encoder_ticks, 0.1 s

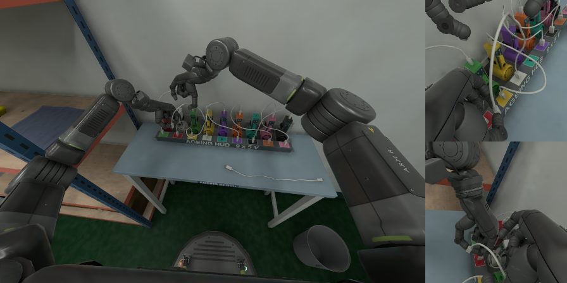R joints 93 8 -75 70 93 -59 11, 529 140 275, -15 24 -96, 59 80 10, 38, tips 15 11 114, 15 83 115, 7 43 74, -10 40 66, -22 40 60. L joints 57 44 -40 89 83 -77 0, 526 200 161, -22 -25 -94, -80 60 3, 1, tips 18 -34 106, 18 -56 108, 7 -45 62, -10 -43 56, -22 -42 51. Torso joints 291. Base. Camera 93 6 579, 65 4 -76, 5 -100 0
3102,2138,1192,2845,3102,1375,2175,38,15,11,114,15,83,115,7,43,74,-10,40,66,-22,40,60,2701,2548,1595,3059,2998,1170,2053,1,18,-34,106,18,-56,108,7,-45,62,-10,-43,56,-22,-42,51,291,0,0,2048

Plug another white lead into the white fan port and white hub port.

3117,2174,1196,2911,3077,1383,2253,38,15,11,114,15,84,115,7,43,74,-10,40,65,-22,40,60,2701,2548,1595,3059,2997,1170,2053,0,20,-52,96,22,-39,96,7,-45,63,-10,-44,55,-22,-42,51,291,0,0,2048
